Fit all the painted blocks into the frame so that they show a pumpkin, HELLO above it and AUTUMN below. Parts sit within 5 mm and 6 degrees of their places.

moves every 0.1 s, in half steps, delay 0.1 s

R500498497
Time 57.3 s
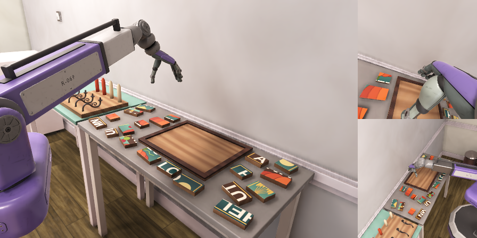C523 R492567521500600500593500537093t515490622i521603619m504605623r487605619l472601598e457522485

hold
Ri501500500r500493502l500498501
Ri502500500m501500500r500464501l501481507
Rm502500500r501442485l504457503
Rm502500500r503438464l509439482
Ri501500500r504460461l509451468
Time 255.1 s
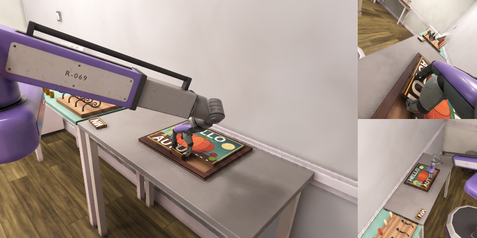C523 R508619463494599509431489571052t516512622i524579623m507579623r492528564l483531556e512562431

R503504494514500512500t499509499i499494500m500495499
R500504500508500509500t500503500i500498500m500498500r500500499
R496502501t500499500i500501500m500501500r500500501
R496500501r499500500
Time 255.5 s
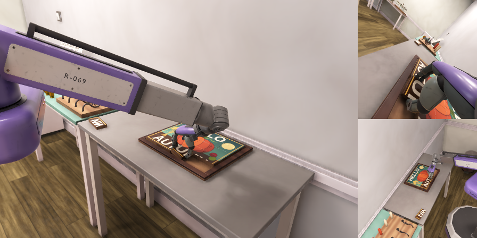C523 R508620463488598516432480570054t515511623i524580623m507580623r492528564l483531556e515566429

Rt500499500i500501500m500501500r500500499
Ri500501500m500501500r500500499
Rt501497500i500503500m500503500
R500498497t501496500i500504500m500505500
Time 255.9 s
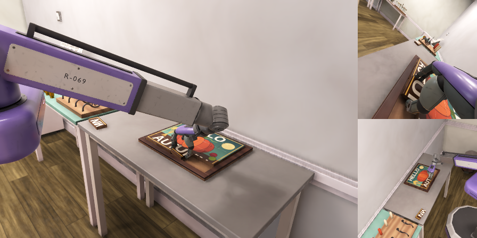C523 R508620463488598515432480570056t515510623i524581623m507581623r492528565l483531557e515566429

R503496494t501495499
Ri500501500m500502500
Rt500499500m500502500r500500503l500500502
Rt499502500i500501500r499501506l500500508
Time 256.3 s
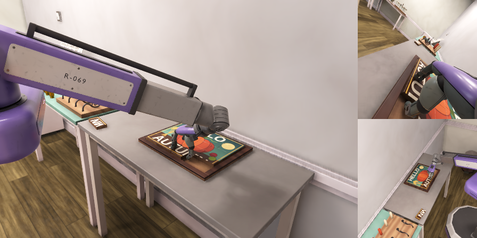C523 R508619462488598515432480570065t516506622i524585623m507586623r492528565l483531557e515566428

Rl500499508
Rt499502500l500500506
R500490497r500502505l500500505
R500474497r500502505l500500505
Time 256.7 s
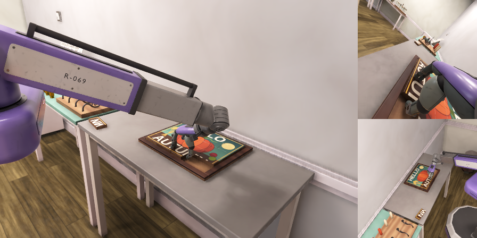C523 R509619462488598515432480570063t515508622i524586623m507587623r491530572l482531564e515565428

R494462503500498500500r500501503
R483456511500494500500r500501503l500501502
R463460525499486499500t500503500i500499500m500498500l500502503
R438466542497476497500t500504500i499500500r500500501
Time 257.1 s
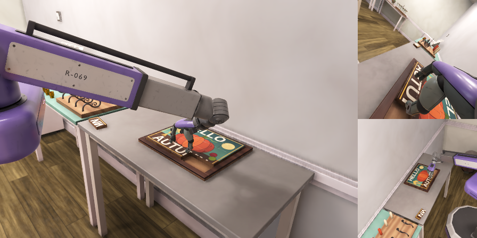C523 R507613464488598515430481569063t515508622i524586623m507587623r492531577l482531568e514561429

R417474560497466497500t500509499i499498500m500495499r500499497l501500500
R399482574497458497500t500501500i500499500m500499500r499500500l500500501
R391490580496454496500t500501500i500501500m500499500
R386494581497452494500t500504500i500499500m500497500r500500499l501500500
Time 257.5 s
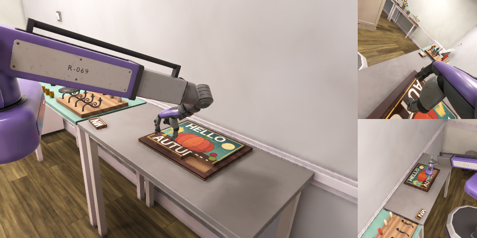C523 R488608478488599508413485547056t515513622i523585623m507584623r491531578l482532570e500554450

R386496581499452496500t500498500i500499500m500501500r500500501l500501501
R386498581499452496500i500499500m500501500
R385498582499454496500
R386498581500454494500
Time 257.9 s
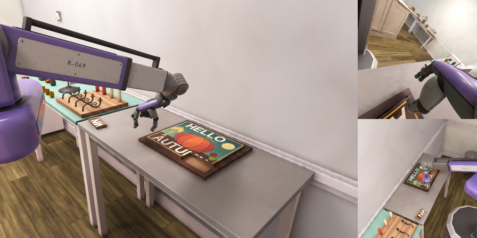C523 R466608493490599503402490518057t515512622i523584623m507584623r491531579l481532570e483553472

R384498581500454494500r500500499
R385498579500454494500
R385498579502454496500
R386498581502452496500
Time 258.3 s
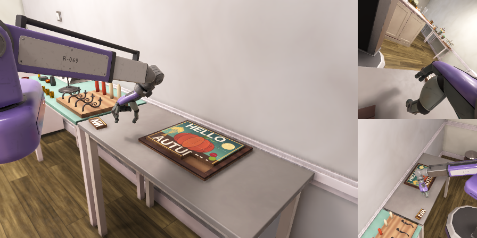C523 R444608509494600500401494487058t515511622i523584623m507584623r491531578l481532570e462552495

R385502582502452496500
R386508581502454496500
R391518577504456496500
R402526568503460497500
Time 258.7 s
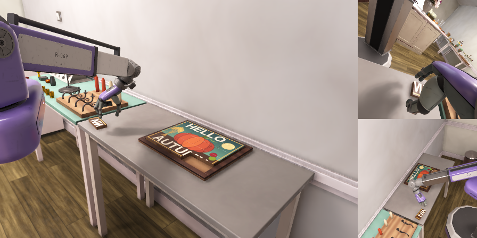C523 R422610524498600499410498457058t515511622i523584623m507584623r491531578l481532570e440553517

R421528553503468497500
R447524537501478499500
R471514519501488499500
hold
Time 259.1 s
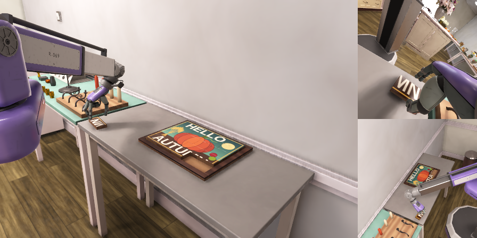C523 R410615533500600499419500442058t515511622i523584623m507584623r491531578l481532570e427557528

R497500500
hold
hold
R501510499
R501522499
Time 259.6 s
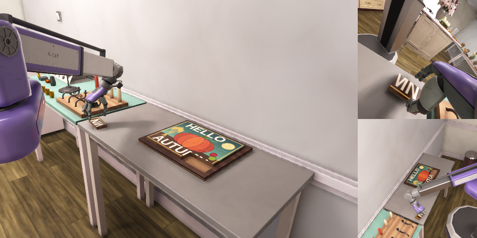C523 R410615533500600500419500442058t515511622i523584623m507584623r491531578l481532570e426558528

R501532499
R501532499t500502500i500501500m500498500
R501526499t500505500i500498500m500495500
R500516497
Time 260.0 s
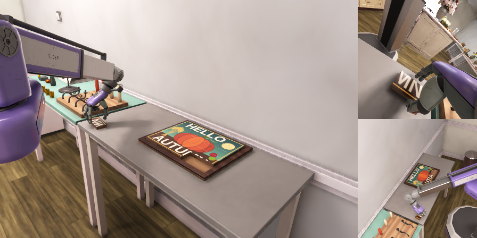C523 R410621533500600500419500442057t515512622i523585623m507583623r491531578l481532570e427563529

R500506497m500495500
Ri500499500m500495500
R500500500t500497500i500499500m500499500
hold
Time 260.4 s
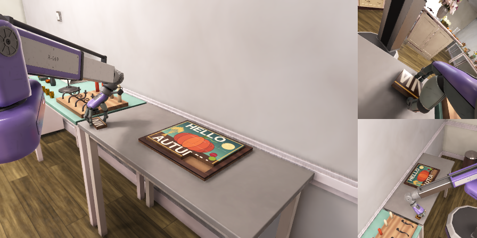C523 R410623533500600500419500442050t515515622i523582623m507578623r491531578l481532570e426564529

Rm500501500
Ri500499500
Rt500499500
hold
Rt500503500i500503500m500498500l501500500
Rt501508499i500501500m500496499r500499497l501500499
Rt500503500m500497500r500500499l501500501
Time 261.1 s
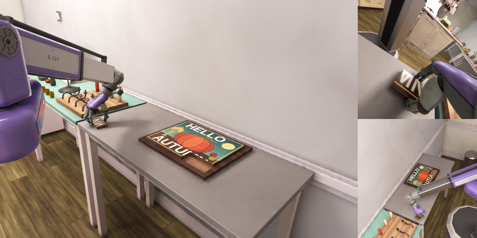C523 R410623533500600500419500442052t515513622i523582623m507578623r491531578l482532570e426564529

Rt500499500m500499500
Ri500499500r500500501
hold
hold
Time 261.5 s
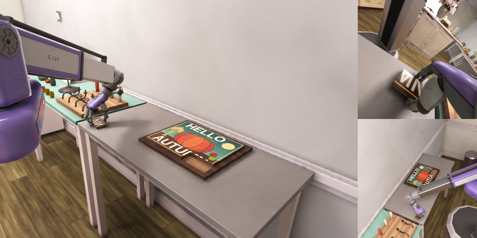C523 R410623533500600500419500442052t515513622i523582623m507578623r491531579l482532571e426564529

hold
Ri500499500
hold
Rt500502500i500503500m500498500
Rt500507499i500501500m500496499r500499498l501500499
R500496497t501511499i500499500m499494499r500499496l501499497
R500484497t501513498i500496500m499493498l502499496
R503468497t500511498r500499496l502499496
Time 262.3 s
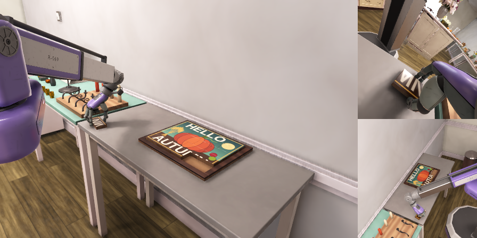C523 R410622533500600500419500442048t516516622i523581623m506577623r491531576l482531568e426564529

R509450492501506501500m500491498r500499496l502500496
R519442485501514501500i500498500r500499496l501499496
R539446468500530500500r500499496l501499496
R560452453500546500500r500499496l501499496
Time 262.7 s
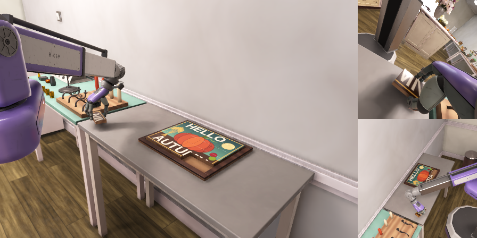C523 R414612530500600500414500449047t516517622i523580623m506578623r492529572l484530563e431555524

R579468438500560500500r500499496
R592478429500568500500r500499496l500500498
R595490426500572500500t499510499r500499496l500501498
R597496424500574500500
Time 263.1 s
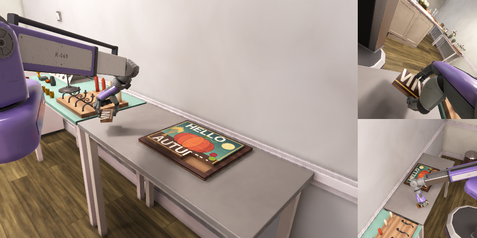C523 R430608518499600500400500491047t516517622i523580623m506578623r492528569l483530559e449550501

R597500424500574500500r500500496l500501499
R598500423499574499500
R597498424499572499500
R595498426499572499500
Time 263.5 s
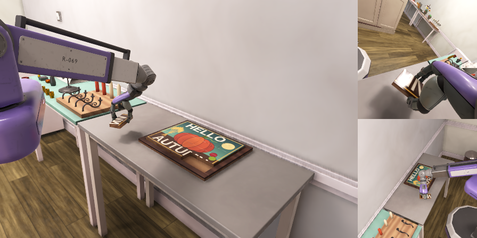C523 R449608504499600500408499540047t515517622i523580623m506578623r492528566l483531557e463550476

R595498426500572500500t499510498r500500497l501500500
R595498426500572500500
R598498423499574499500
R598500426499574499500
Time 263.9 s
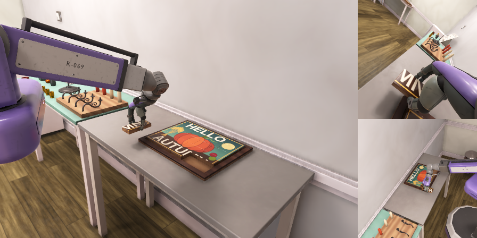C523 R467608489498600501438498578047t515517622i523580623m506578623r492528565l483531556e472549453

R598500426499574499500
R597500424500572497500
R597498424499572496500
R597498424497574497500
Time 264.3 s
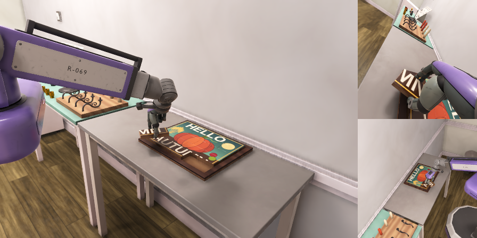C523 R486608475499600501483499598047t515517622i523580623m506578623r492528565l484531556e477549434

R598500426499574499500
R598502426499574499500
R599506424499574499500
R596512427499572499500
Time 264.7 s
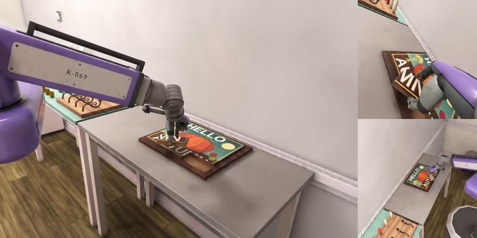C523 R505609461498600501532499595047t515517622i523580623m506578623r492528565l484531556e480549422

R589520431499568499500
R578526442497558497500
R558526456497544497500
R539522471497528497500
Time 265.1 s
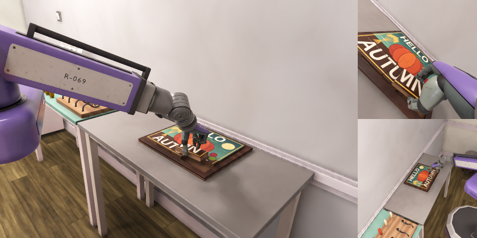C523 R520613449499600502566500575047t515517622i523580623m506578623r492528565l484531556e484553416

R519512488499514499500
R507504496
hold
hold
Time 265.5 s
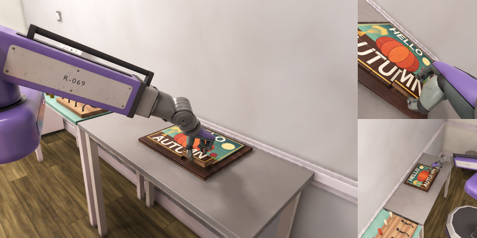C523 R523615448499600501571500570047t515517622i523580623m506578623r492528565l484531556e485554416

R500510497506496494500
R500518494513494490500
R500520492513496490500
R499514496510498493500
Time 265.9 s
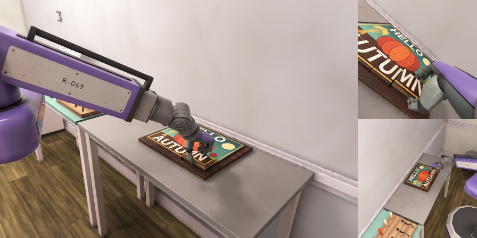C523 R523618447504600507569492572047t515517622i523580623m506578623r492528565l484531556e484558413

R497510500
R494504503503500497500t500507499m501493499
Rt500503500i500499500m500498500r500500499
Rt500499500i500501500m500501500r500500499l500500499
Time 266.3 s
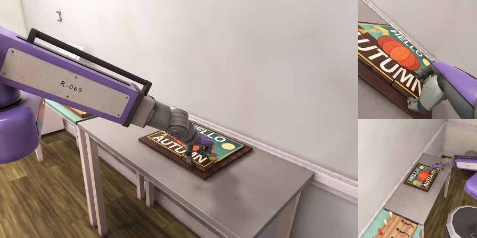C523 R522619447506599510569489572048t515516622i523580623m506578623r492528565l484531556e482560412

Rr499500500l499500500
Ri500502500m500501500r499500500l500500501
Rt500499500i500502500m500502500r500501500l500500501
Ri500503500m500503500r501500500
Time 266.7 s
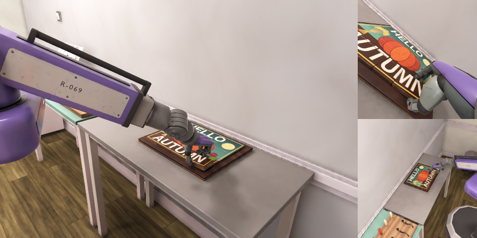C523 R522619447506599510569489572051t515514622i523581623m506578623r492528565l483531556e482560412

Rt500498500i500501500m500504500
Ri500499500
Ri500498500
Ri500497500
Ri500497500m500499500
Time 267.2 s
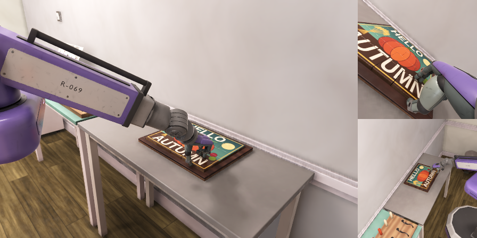C523 R522619448506599509569489572052t515514622i523580623m506582623r493528565l483531556e483560412

hold
R497498497t500498500
R496498496
R496498496
Ri500502500m500502500r499500503l500501504
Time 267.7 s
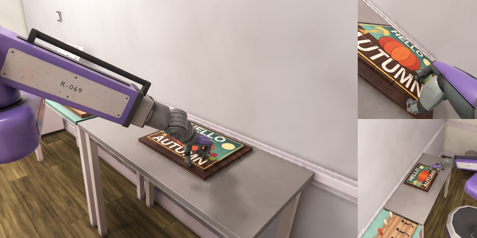C523 R522619447506599510569489572053t515512622i523579623m506581623r493528565l483531556e482560412

Ri500503500r499502508l500500508
R500498497i500504500r499502508l500499508
Rr500501505l500501506
R500490497r500501503l500500503
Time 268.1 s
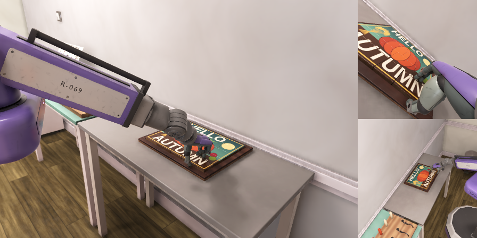C523 R522619447506599510569489572056t515512622i523582623m506583623r492530574l483530564e482560412

R500476500r500501503l500501503
R500456500
R500444500r500501503l500501502
R501456499l500501502
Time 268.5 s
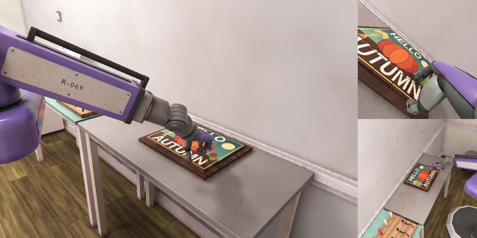C523 R522612447506599509569489572056t515512622i523583623m506583623r492531577l482531567e481554411

R501478499l500501504
hold
hold
R517476492
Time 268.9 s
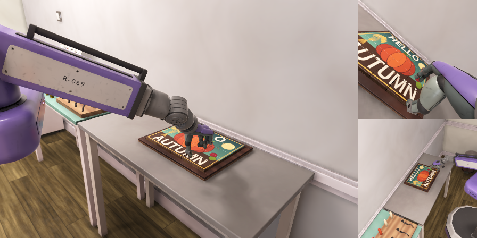C523 R522609447506599510569489572056t515512622i523583623m506583623r492531579l482532570e482552411

R534450484
R550428477
R556420474
R553424474
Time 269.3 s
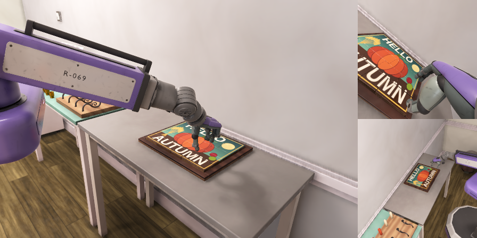C523 R530598444506599509569489572056t515512622i523583623m506583623r492531579l482532570e488543409

R544436480
R526462486
hold
hold
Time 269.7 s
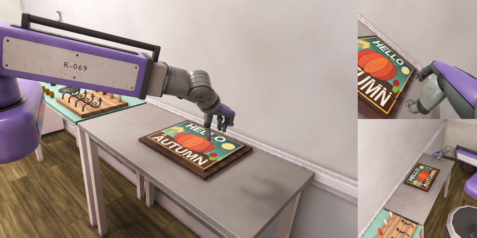C523 R536589441506599510569489572056t515512622i523583623m506583623r492531579l482532570e494536407

hold
hold
R500498500
hold
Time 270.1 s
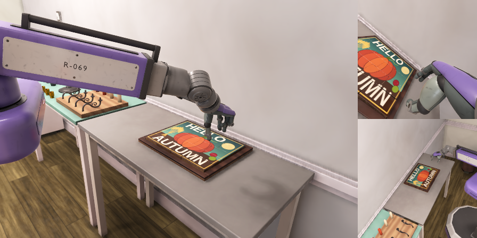C523 R536589441506599510569489572056t515512622i523583623m506583623r492531579l482532570e494536407

hold
hold
hold
hold
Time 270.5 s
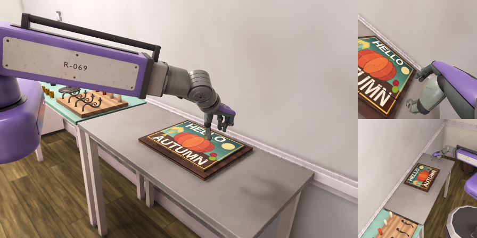C523 R536589441506599510569489572056t515512622i523583623m506583623r492531579l482532570e494536407

done
